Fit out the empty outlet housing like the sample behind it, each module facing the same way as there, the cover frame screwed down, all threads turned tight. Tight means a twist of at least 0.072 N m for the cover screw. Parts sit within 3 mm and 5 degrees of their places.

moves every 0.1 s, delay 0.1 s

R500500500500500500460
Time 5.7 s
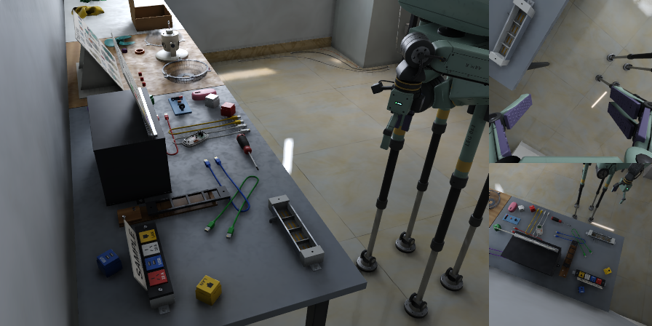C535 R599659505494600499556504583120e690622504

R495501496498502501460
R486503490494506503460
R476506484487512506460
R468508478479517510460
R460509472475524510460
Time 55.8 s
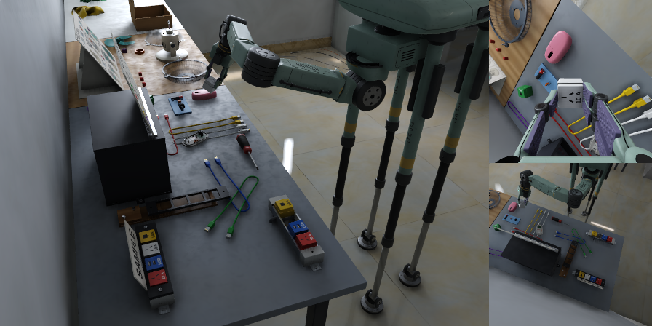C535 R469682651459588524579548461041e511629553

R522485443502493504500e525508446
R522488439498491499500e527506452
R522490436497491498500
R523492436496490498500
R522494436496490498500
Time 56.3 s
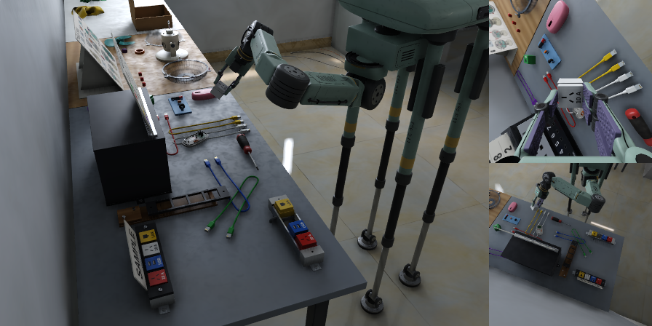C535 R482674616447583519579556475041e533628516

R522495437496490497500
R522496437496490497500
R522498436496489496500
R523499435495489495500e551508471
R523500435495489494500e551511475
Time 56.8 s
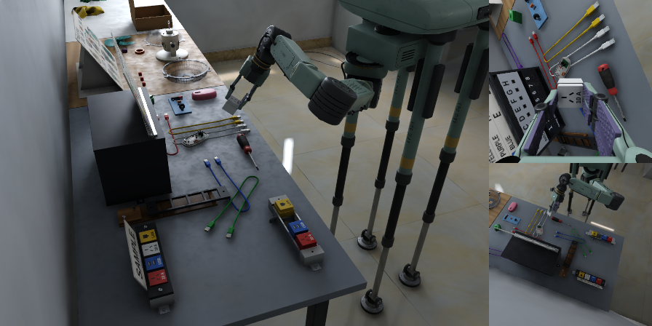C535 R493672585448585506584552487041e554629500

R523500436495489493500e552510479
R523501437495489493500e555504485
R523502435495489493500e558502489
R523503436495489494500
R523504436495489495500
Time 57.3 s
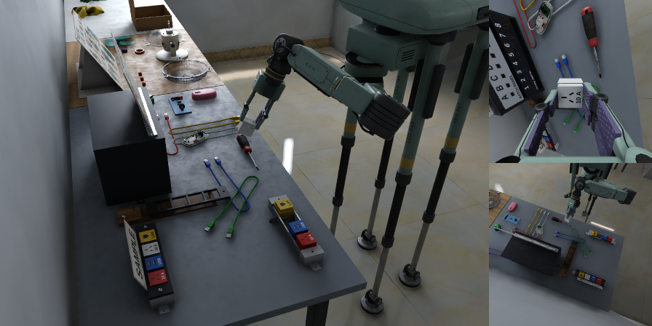C535 R507672548458590487591542502041e591634488

R523506437494490497500
R523506435494490498500
R523507435493490500500
R523509435493490499500
R523512438499491493500
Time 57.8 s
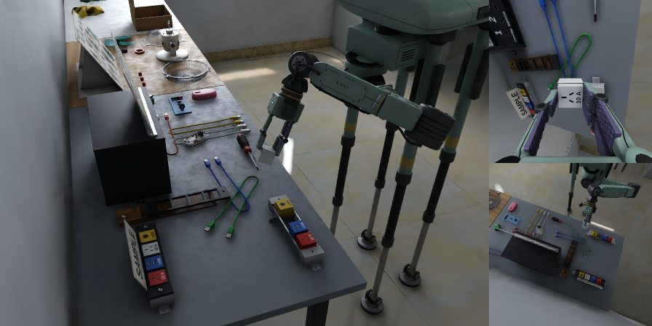C535 R518675517463588472590542513041e614641489

R523515439507492486500
R521518445517494480500
R519521453523495477500e489489498
R514523465520496482500e488482499
R510524475512497489500e493492499
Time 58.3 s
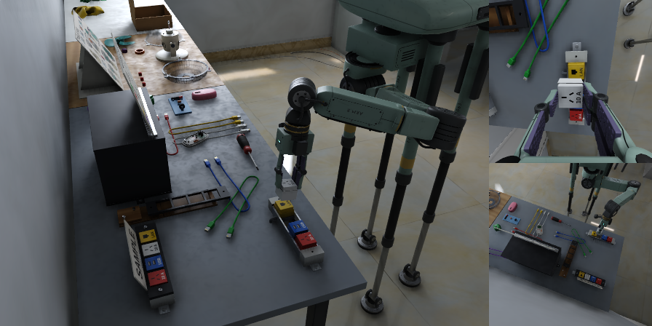C535 R530684488494600492595508531041e622643491

R504520488505499496500
R501514497
R500507501500500500500
R500502501
hold
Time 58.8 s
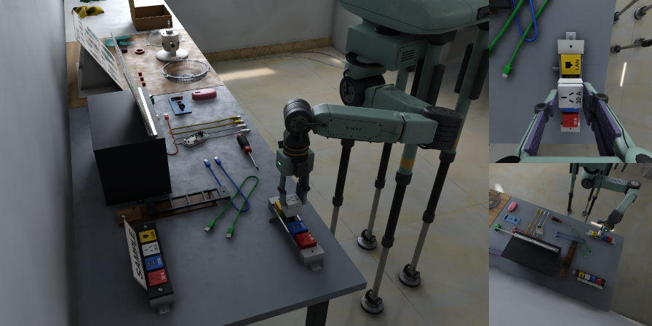C535 R531692483500600500594500533041e621643491

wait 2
R500503500
R500507500
R500511500
R500513500
R500514500
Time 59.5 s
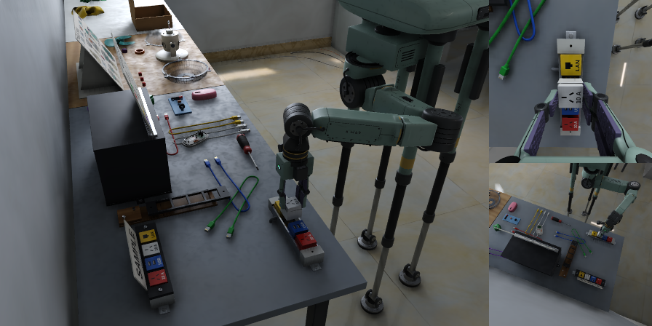C535 R531696483500600500594500533041e621645490

R500514500
R500512500
R500510500
R499508500
R499507500
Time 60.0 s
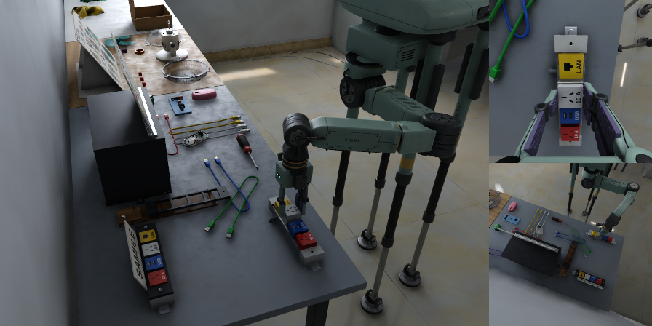C535 R531702483500600500594500533041e621648490

hold
R500501500
hold
hold
R500503500
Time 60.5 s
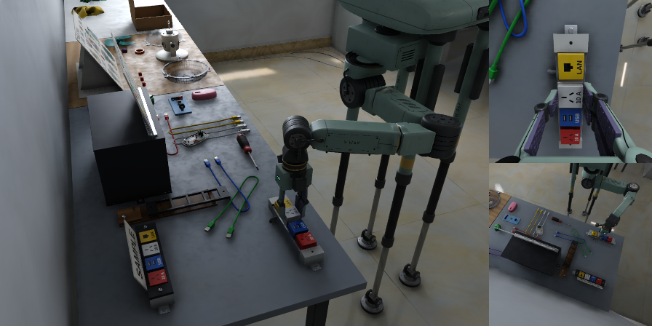C535 R531703483500600500594500533041e621648490

R500506500
R499506500
R499504500500500500516
hold
R500501500
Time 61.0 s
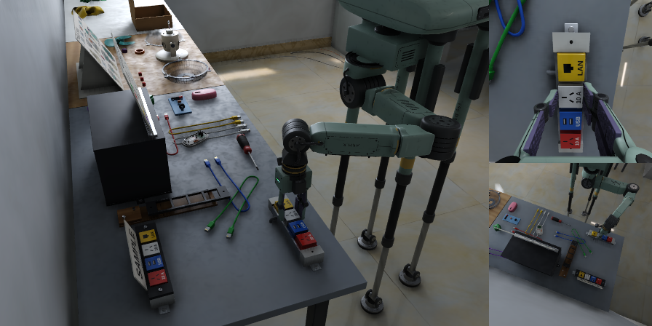C535 R531706483500600500594500533047e621650490

hold
hold
hold
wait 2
R500489500
R498478501499497502516
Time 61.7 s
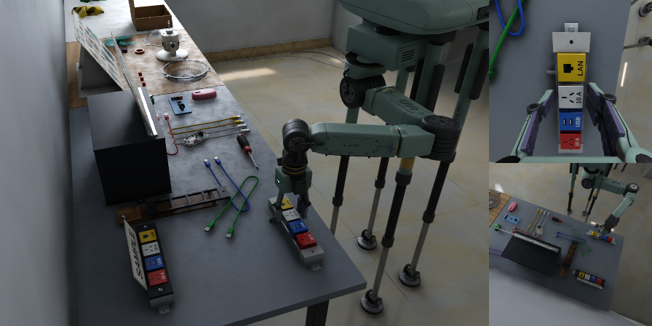C535 R531704483500600500594500533057e621649490

R489467503492490509500
R479463505485483516500
R469466508481479523500
R460472510482476528500e499495501
R451479514491473528500e482504493
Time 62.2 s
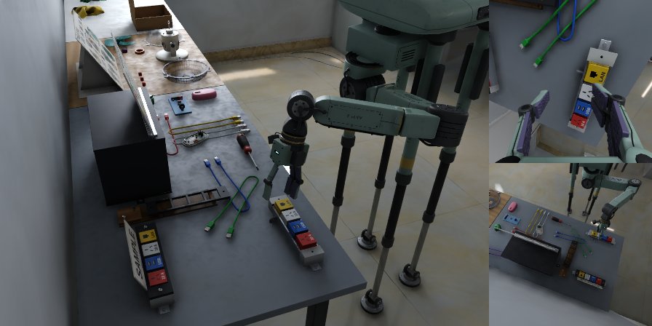C535 R518687486473592470574539555073e624642492

R443484518502470528500
R439489520512469525500
R440493520518469521500
R438498521524468517500
R439503520527469512500
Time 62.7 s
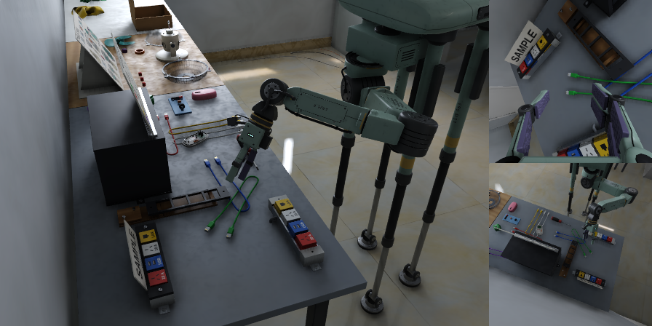C535 R486681497456584468511541591073e597646486

R442508520527472506500
R446512519526475502500
R458516515519481501500
R470518511512487501500
R483516506507492502500
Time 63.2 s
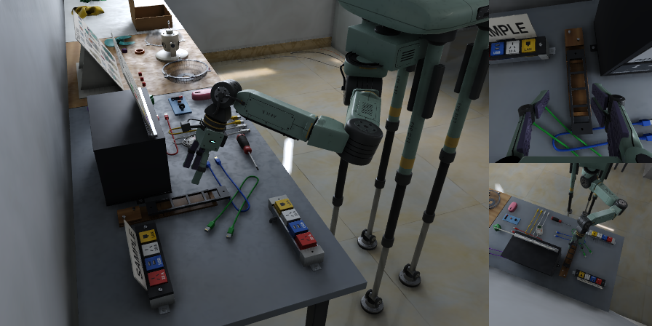C535 R462687505461591484472505596073e572651488

R493513502503495502500
R498507500
hold
hold
hold
R500511501
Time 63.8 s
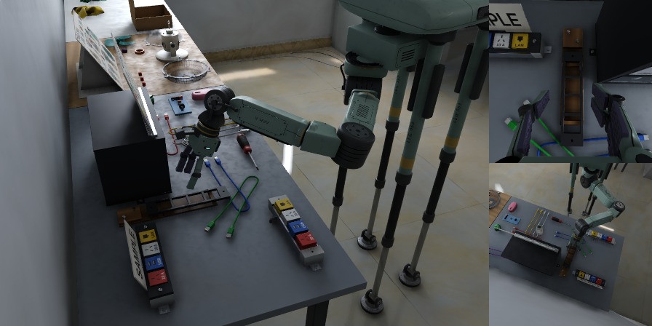C535 R459691506460590486466500594073e568655489

R500522502
R499531502
R499533502
R500529502
R500522501500501500500
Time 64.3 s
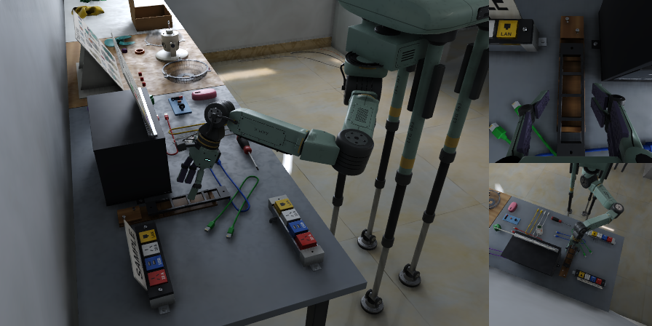C535 R458705507460591486466500594073e569662489

R500515500
R500512500
R500506500
hold
hold
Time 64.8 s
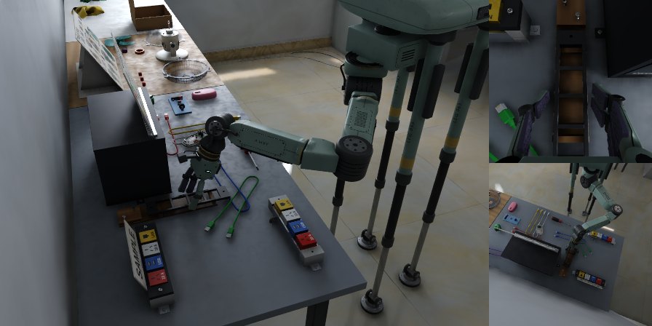C535 R458711507460591486467500594073e569665489

R500500500500500500479
hold
hold
hold
hold
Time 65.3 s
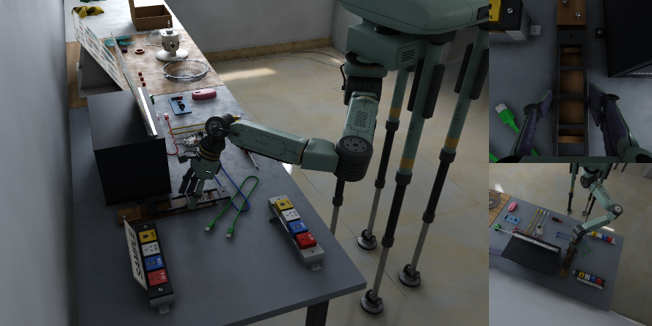C535 R458711507460590486467500594056e569665489

hold
hold
R500500500500500500495
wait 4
R500490500
R500480500500499500500e498493500
R502471500501497499500
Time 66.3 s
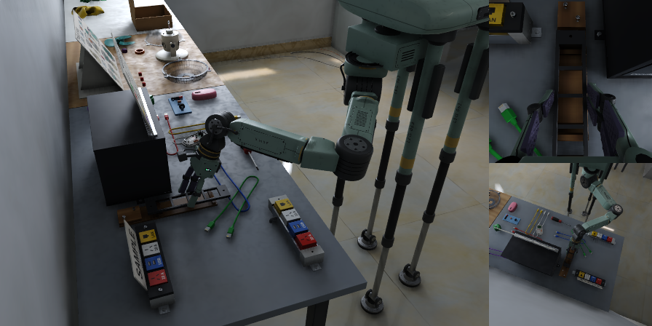C535 R458708507460590486467500594056e569664489

R505467498501494498500
R519462493503487497500
R534463487504479496500
R547470481504472495500
R555479478504467495500
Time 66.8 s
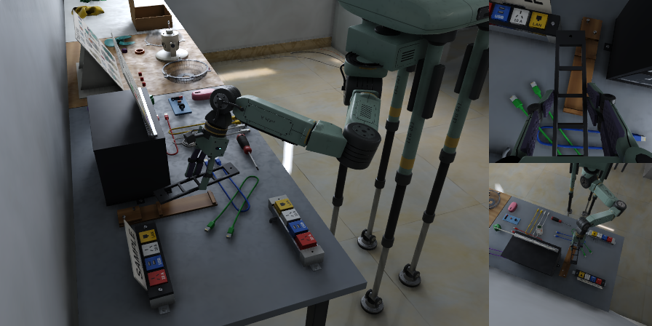C535 R472689502470593480440498580056e574652488

R560486475503463495500
R561491475501462495500e536474498
R562496476499461496500e542460502
R562500476498461497500e542463505
R563504475496462498500e541472507
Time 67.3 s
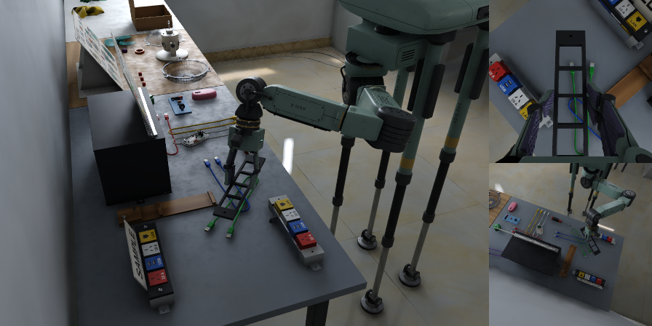C535 R504684490493595468403501523056e595638487

R561509476495465499500e541476509
R555513478494470500500e538483509
R548517481495475500500
R534522487496483500500
R520525492497489500500
